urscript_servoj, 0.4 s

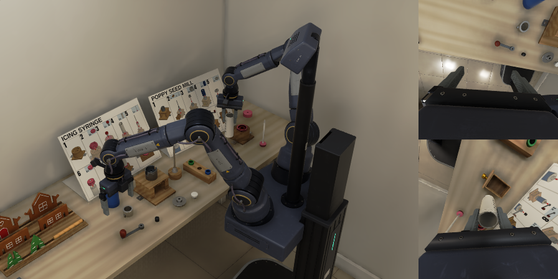R joints 11 23 16 105 -31 58 -94, 436 -228 988, 0 0 -100, 89 45 0, 39. L joints 18 18 -21 84 -11 68 -34, 400 501 1042, 0 0 -100, 0 -100 0, 110. Torso joints 540. Base. Camera -675 1398 2322, 49 -64 -59, -80 -60 1
servoj([0.1865, 0.3962, 0.2841, 1.8412, -0.5419, 1.0173, -1.6427]) # right
rq_move(164) # right
servoj([0.3057, 0.3063, -0.3581, 1.4597, -0.1867, 1.1883, -0.5852]) # left
rq_move(0) # left
set_torso([0.540])
set_base([0.000, 0.000, 0.0000])

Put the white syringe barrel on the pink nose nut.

servoj([0.4121, 0.3944, 0.2618, 1.7062, -0.5175, 1.0486, -2.0902]) # right
rq_move(187) # right
set_base([0.000, 0.000, 0.0005])
